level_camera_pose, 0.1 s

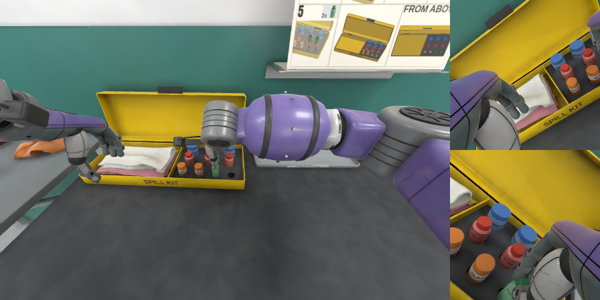R -33 325 357, -1 100 4, -8 -4 100, 6, tips 15 33 124, 23 53 126, 6 56 125, -10 42 57. L -253 220 237, 0 100 0, -1 0 -100, 60, tips 15 -9 124, 21 -84 125, 4 -84 125, -13 -85 121. Base. Head 0 38. Camera 412, 0 62 79, 100 0 0
R492581339499600504492496600006t500500500i500500500m500500500r500500500 L437555309500600500499500400060t500500500i500500500m500500500r500500500 B500500500 E500500

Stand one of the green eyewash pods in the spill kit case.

R492583339499600504492496600000t502508498i499495498m500496498r500500501
